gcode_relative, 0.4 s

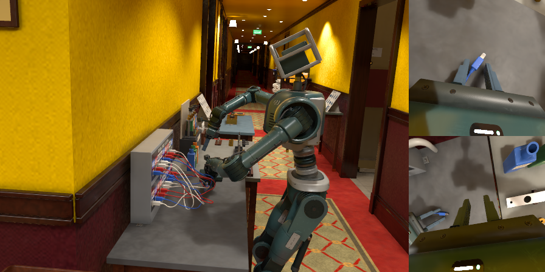R 459 -285 160, 34 0 -94, 1 -100 0, 30. L 414 -97 16, 15 -69 -71, -98 -21 0, 33. Base. Camera 283 1740 645, 9 -98 -20, -99 -10 4

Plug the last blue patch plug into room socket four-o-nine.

T2 G91 G1 X0.0 Y0.0 Z0.0 A0.0 B0.0 C0.0 S0.0
